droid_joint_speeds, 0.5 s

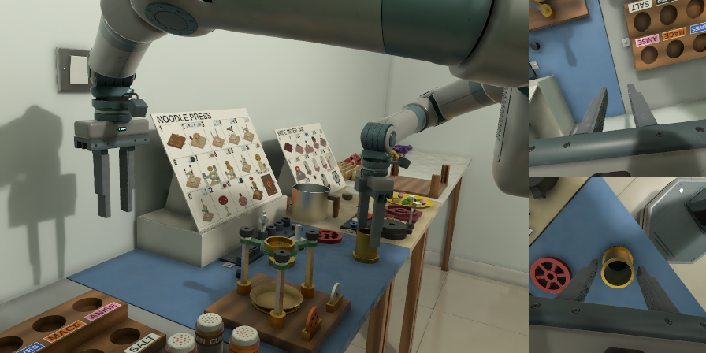R joints 64 59 -95 135 61 -81 41, 385 -273 61, 0 0 -100, -61 79 0, 74. L joints 99 25 -118 66 -71 72 -151, 753 227 194, 0 0 -100, 12 99 0, 38. Torso joints 787. Base. Camera 151 808 449, 44 -87 -22, -89 -46 5

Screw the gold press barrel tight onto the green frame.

[0.02, 0.01, 0.01, 0.01, 0.03, -0.01, 0.00, 0.73, 0.00, 0.00, 0.00, 0.00, 0.00, 0.00, 0.00, 0.70, 0.000, 0.000, 0.000, 0.000]
